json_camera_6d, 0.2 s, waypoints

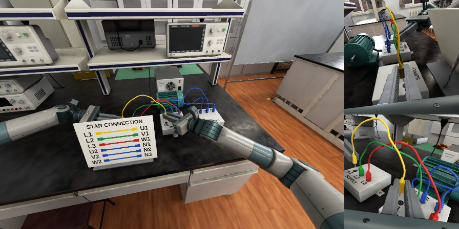R -31 5 670, -69 -22 69, 70 -45 55, 12. L -260 30 655, 96 13 25, 12 64 -76, 12. Base. Camera 545, 0 -76 -65
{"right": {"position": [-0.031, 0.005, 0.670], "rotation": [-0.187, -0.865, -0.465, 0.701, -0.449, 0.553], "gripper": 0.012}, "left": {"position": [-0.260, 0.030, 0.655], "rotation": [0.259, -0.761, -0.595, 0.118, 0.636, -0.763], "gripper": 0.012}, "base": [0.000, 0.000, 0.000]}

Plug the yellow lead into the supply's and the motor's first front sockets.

{"right": {"position": [-0.029, 0.004, 0.670], "rotation": [-0.187, -0.865, -0.465, 0.701, -0.449, 0.554], "gripper": 0.000}, "left": {"position": [-0.258, 0.031, 0.654], "rotation": [0.259, -0.761, -0.595, 0.118, 0.636, -0.763], "gripper": 0.000}, "base": [0.000, 0.000, 0.000]}
